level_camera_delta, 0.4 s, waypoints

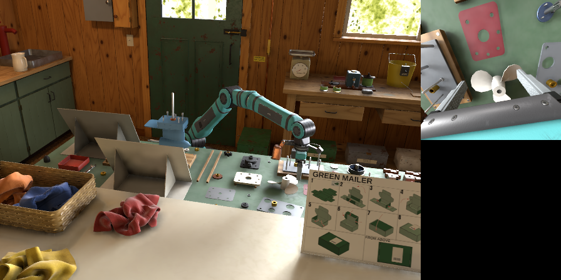R 446 872 1570, 3 100 -1, -24 0 -97, 110. Base. Camera 967, 1 41 91, 100 -2 0

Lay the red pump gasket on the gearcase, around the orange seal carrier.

R547540486500500503500 B500500500
